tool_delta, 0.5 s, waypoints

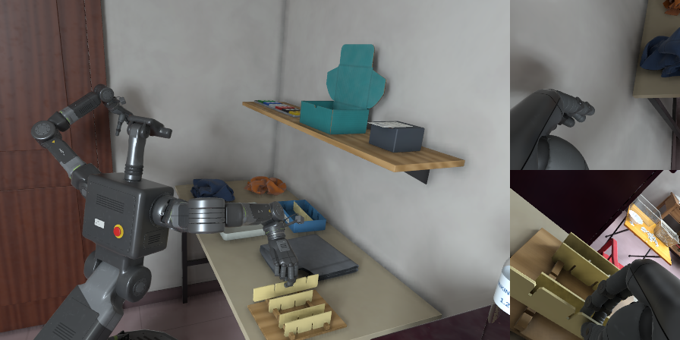R 140 686 984, 4 99 -10, 38 -10 -92, 0, tips 15 40 124, 24 53 125, 7 54 125, -10 40 62, -21 40 56. L -613 403 1759, 0 100 0, -51 0 -86, 96, tips 15 12 123, 21 -106 124, 4 -106 125, -13 -107 122, -28 -104 102. Base. Camera 1566, 2 31 95, 100 -5 0

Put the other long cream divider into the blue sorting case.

R500503463500500500501t501509497i499496499m499496498r500501496l500500497 L500500500 B500500500
